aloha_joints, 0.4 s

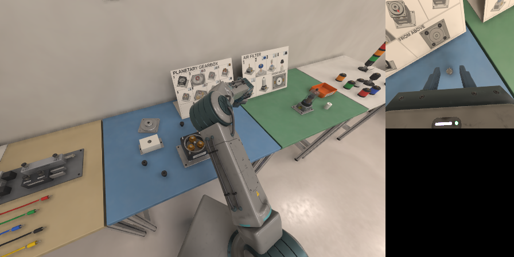R joints 123 -59 120 85 77 46 131, 704 265 110, 45 19 -87, 40 -91 1, 44. Torso joints 482. Base. Head 26 50. Camera -7 184 689, 58 28 -77, 44 -90 0
[2.151, -1.025, 2.089, 1.478, 1.338, 0.798, 2.283, 0.40, 0.482, 0.000, 0.000, 0.000, 0.452, 0.873]

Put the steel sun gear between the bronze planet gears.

[2.166, -1.070, 2.125, 1.471, 1.387, 0.762, 2.255, 0.26, 0.482, 0.000, 0.000, 0.000, 0.451, 0.872]
